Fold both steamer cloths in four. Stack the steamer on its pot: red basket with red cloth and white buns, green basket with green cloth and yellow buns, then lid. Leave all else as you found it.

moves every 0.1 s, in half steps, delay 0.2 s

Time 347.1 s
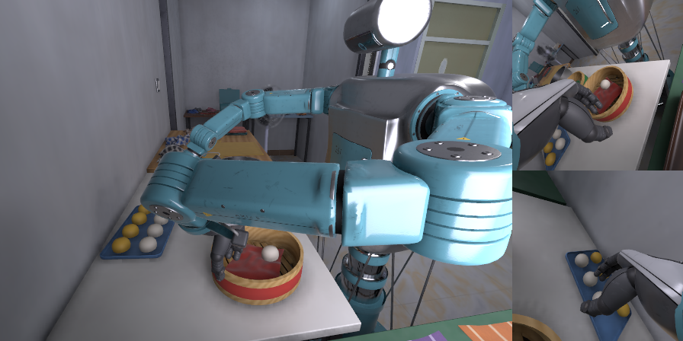C522 R439600426501600500419500441056t514511625i521582625m504583625e499529497 L491584341500600500467500405040t515480624i521425625m504425625e546527300

R449542526501498503500
R466544518
R481546509
R491550505
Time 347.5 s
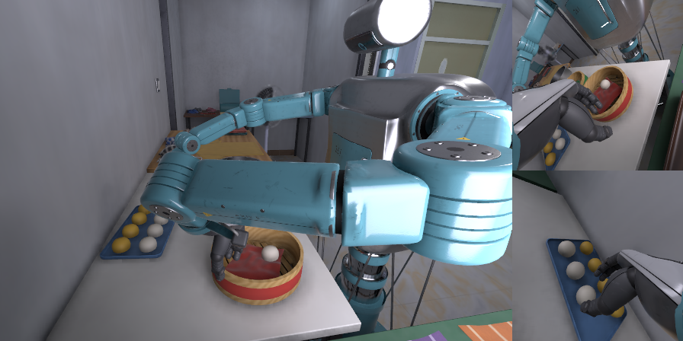C522 R425607433501600499420500440056t514511625i521582625m504583625e498537489 L491584341500600500467500405040t515480624i521425625m504425625e546527300

R495556502
R497546501
R498524499500500500500
hold
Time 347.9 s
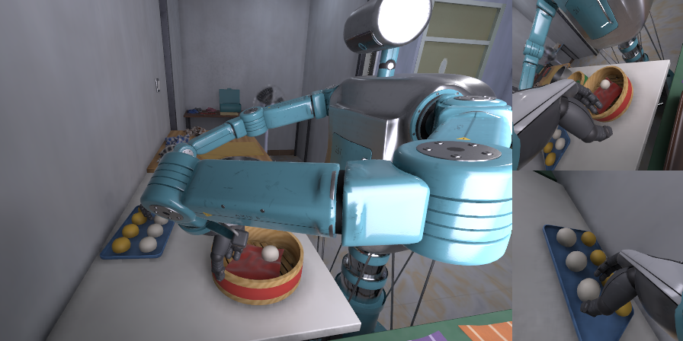C522 R422618435500600500421500439056t514511625i521582625m504583625e499544482 L491584341500600500467500405040t515480624i521425625m504425625e546527300

R500502500
hold
Rt501505500i500497500m500497500
Rt501507500i500495500m500495500
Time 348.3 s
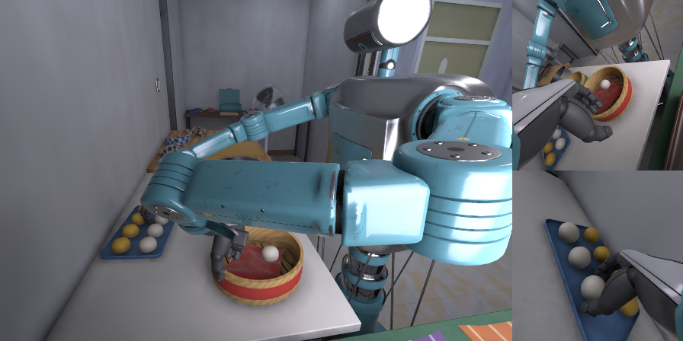C522 R422621435500600500421500439056t514511625i521582625m504583625e500547480 L491584341500600500467500405040t515480624i521425625m504425625e546527300

Rm500495500
Rt500505500i500495500m500495500
Rt500504500i500495500m500495500
Rt500500499i500495500m500495500
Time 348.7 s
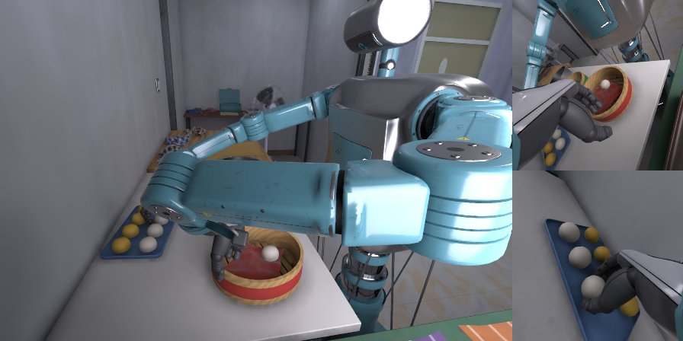C522 R422621435500600500421500439047t515516625i521578625m504579625e500547480 L491584341500600500467500405040t515480624i521425625m504425625e546527300

Rt500501500i500499500m500499500
Rt500504499
Rt500506500i500499500
Rm500499499
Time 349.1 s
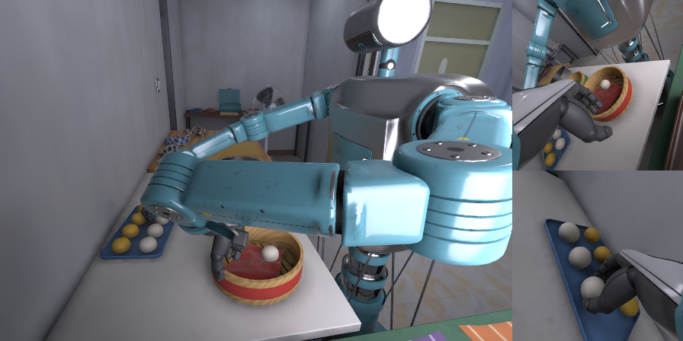C522 R422621435500600500421500439043t515516624i521575626m504575626e500547480 L491584341500600500467500405040t515480624i521425625m504425625e546527300

hold
Rm500498499
hold
hold
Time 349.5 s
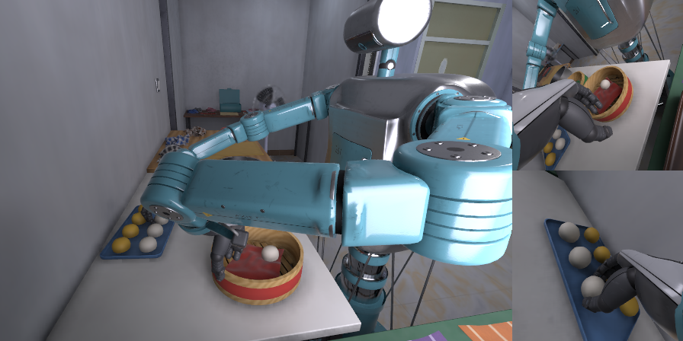C522 R422621435500600500421500439042t515518625i521576626m504576625e500547480 L491584341500600500467500405040t515480624i521425625m504425625e546527300

R501476498
R503452497e491460531
R508444497
R514450493
